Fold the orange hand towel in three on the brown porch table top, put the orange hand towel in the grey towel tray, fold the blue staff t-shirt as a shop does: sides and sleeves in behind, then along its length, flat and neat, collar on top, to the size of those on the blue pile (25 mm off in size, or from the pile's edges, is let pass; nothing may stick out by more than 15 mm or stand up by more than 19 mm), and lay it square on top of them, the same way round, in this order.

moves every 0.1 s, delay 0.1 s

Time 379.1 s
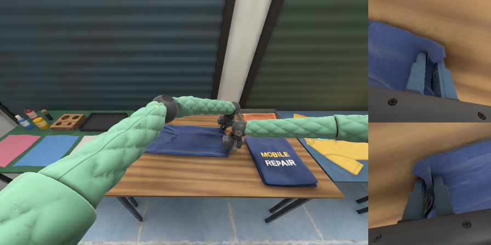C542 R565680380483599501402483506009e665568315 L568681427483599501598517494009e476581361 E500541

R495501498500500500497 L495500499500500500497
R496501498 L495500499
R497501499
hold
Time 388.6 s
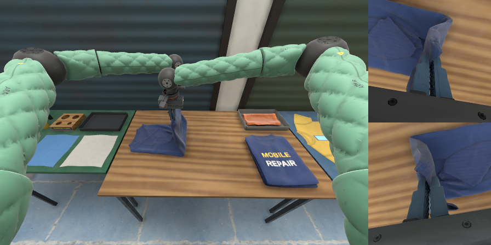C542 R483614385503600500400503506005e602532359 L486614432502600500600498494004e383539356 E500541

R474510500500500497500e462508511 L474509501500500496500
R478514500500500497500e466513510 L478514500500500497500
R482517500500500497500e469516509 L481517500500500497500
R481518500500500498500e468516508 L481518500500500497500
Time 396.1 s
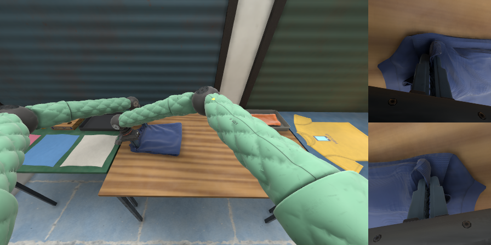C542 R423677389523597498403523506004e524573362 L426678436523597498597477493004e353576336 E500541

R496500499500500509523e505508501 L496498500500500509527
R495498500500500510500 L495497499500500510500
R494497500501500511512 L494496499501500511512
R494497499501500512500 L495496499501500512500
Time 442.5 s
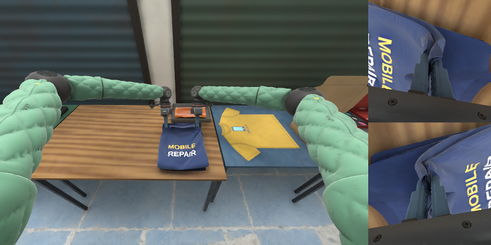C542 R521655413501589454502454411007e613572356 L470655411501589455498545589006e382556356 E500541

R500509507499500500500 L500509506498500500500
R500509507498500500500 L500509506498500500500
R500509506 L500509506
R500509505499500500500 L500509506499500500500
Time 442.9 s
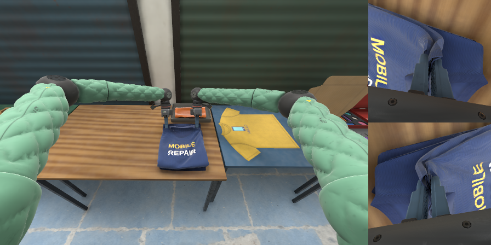C542 R521660416501588452502452412007e609575357 L470660414501588452498548588006e385561358 E500541

R500508506499500500500 L500508506
R500508506498500500500 L500508506499500500500
R500509505 L500509506498500500500e521512507
R500509504 L500509504e518513506
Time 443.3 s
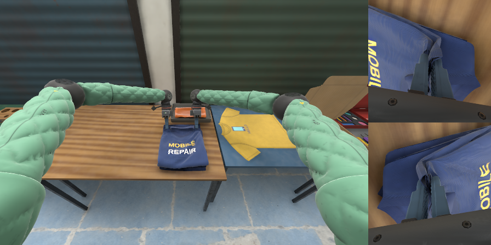C542 R521664419501587450502450413007e606578358 L470664417501587450498550587006e388564359 E500541

R500508503e482508505 L501508503e514514505
R500505501 L500505501
hold
hold
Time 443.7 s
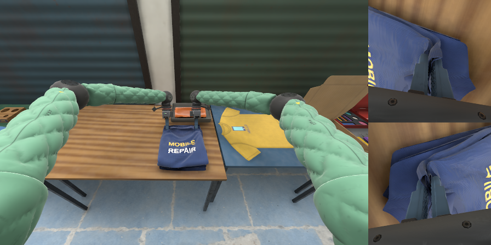C542 R521666420501587450502450413007e604578359 L470666419501586450498550586006e391565360 E500541

R501499499
L500499499
hold
R501499499500500500507 L500499499501500500508
R501501501503500500500 L500500500504500501500
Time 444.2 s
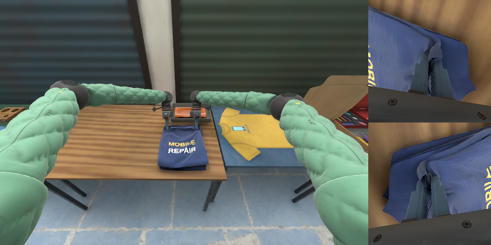C542 R521666421501587450502450413007e604578359 L470667419501587450498550587006e391565360 E500541

R500502502508500500517 L500501502508500501518
R500501503511500500500 L500501504511500500500
R500500504513500500511 L500501504513500500511
R499499504515500501500 L500500504514500500500
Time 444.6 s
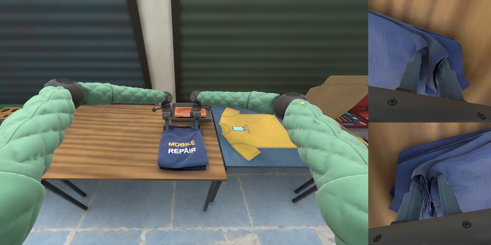C542 R521668422501593463502463407035e608576357 L470668420501593464498536593035e387562358 E500541

R500499505516500501511e505495499 L500498505515500500511e496493500
R500498506516500500500 L500497506516500501500e499491500
R501497506516500500510 L500497506516500501510e498493499
R500497505515500501500 L500497505515500500500e496496499
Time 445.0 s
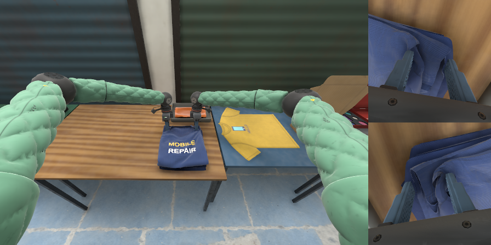C542 R521667425500599484502484401055e613572356 L470667423500599484498516599056e383557357 E500541

R500495505514500501500 L500495505514500500500
R500497502509500500500 L500496502509500500500
hold
hold
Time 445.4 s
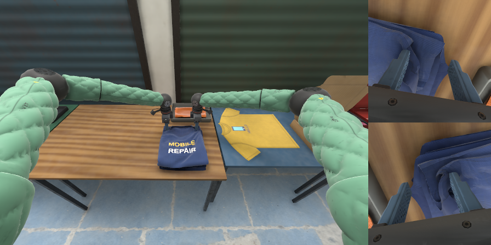C542 R521666427500600500502500400056e618570355 L470666425500600500498500600056e379553356 E500541

hold
hold
hold
R501498498
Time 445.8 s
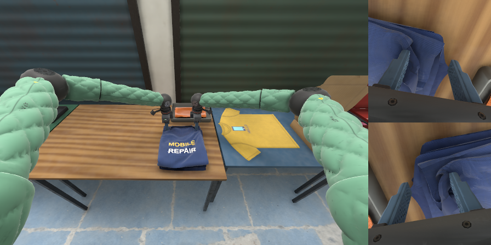C542 R521667427500600500502500400056e617570354 L470667425500600500498500600056e379553355 E500541

R501497498
hold
hold
hold
R500494496 L500493496
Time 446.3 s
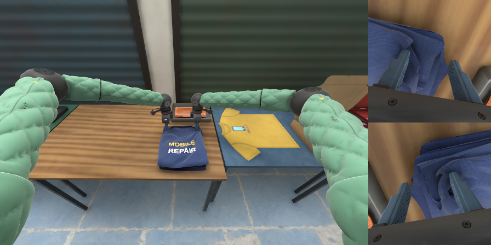C542 R521666427500600500502500400056e618570354 L470667425500600500498500600056e379553355 E500541

R500489494501500500493 L500488494501500500492
R501491493503500500500 L500490492503500500500
R501496492505500500487 L500496490506500500485
R500498491507500500500 L500499490507500501500
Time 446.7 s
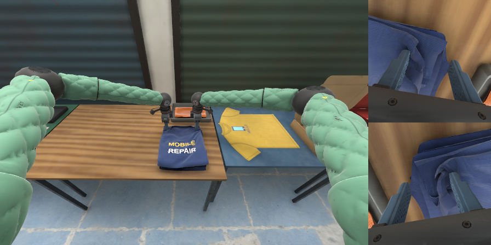C542 R521664425500600503502503400043e621568353 L470664423500600503498497600043e376551354 E500541

R499498491507500500494 L500499490507500501493e502498501
R500499491507500500500 L500498491506500500500
R501500492506500500500 L500499491506500500500
R500502494504500500500 L500502494504500500500
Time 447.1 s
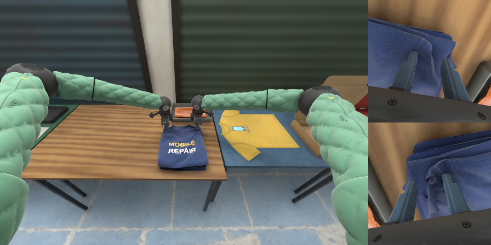C542 R521664422500599513502513401037e624567352 L469664419500599512498488599034e375548353 E500541

R500504497 L500503497
R500506499 L500505499
R500506500 L500506499
R500505499 L500506499
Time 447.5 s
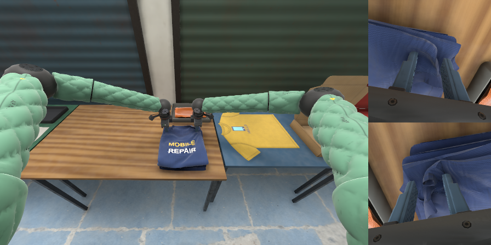C542 R521666421500599516502516401037e624569351 L469666418500599516498484599034e374550353 E500541

R500505498 L500505499
R500505498e493506503 L500505499
R500506499e493506503 L500505499
Re493507503
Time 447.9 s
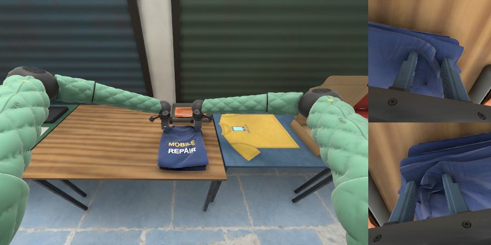C542 R521668421500599516502516401037e624569352 L469669418500599516498484599034e375551353 E500541

R501505499
hold
hold
hold
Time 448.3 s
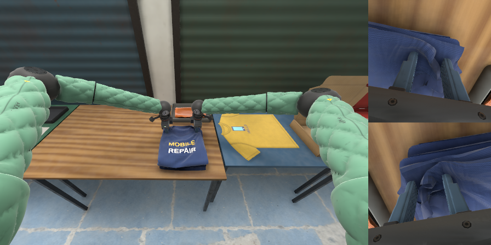C542 R521668421500599516502516401037e623569353 L469669419500599515498485599034e375551354 E500541

hold
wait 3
R501504499498500500500 L500502499498500500500
R501502499495500500493 L500501499496500500493e509506505
R500502498495500500500 L500501498496500500500e509505505
